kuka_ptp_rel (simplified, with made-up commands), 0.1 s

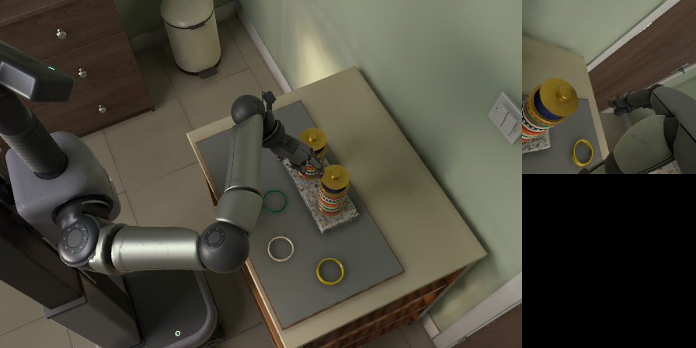R joints 110 36 78 103 67 102 -70, 535 -122 1081, 6 -5 -100, 66 -74 8, 81, tips 12 -11 103, 20 89 104, 5 89 105, -9 34 56. Torso joints 804. Base. Camera 272 -633 2117, 15 45 -88, 92 -39 -5

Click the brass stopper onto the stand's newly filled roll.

PTP_REL {A1 0.12, A2 -0.01, A3 -0.12, A4 0.04, A5 0.08, A6 -0.06, A7 0.06}
